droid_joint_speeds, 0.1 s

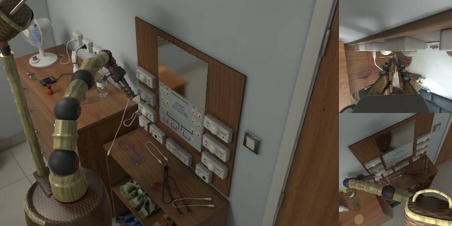R joints -46 38 38 31 -40 104 43, 611 347 311, 13 -76 -64, 2 -64 77, 10. Torso joints 235. Base. Camera -300 -1181 1513, 49 63 -60, 79 -62 0

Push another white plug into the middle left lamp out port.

[0.00, 0.00, 0.00, 0.00, 0.00, 0.00, 0.00, 1.00, 0.000, 0.000, 0.000, 0.00]
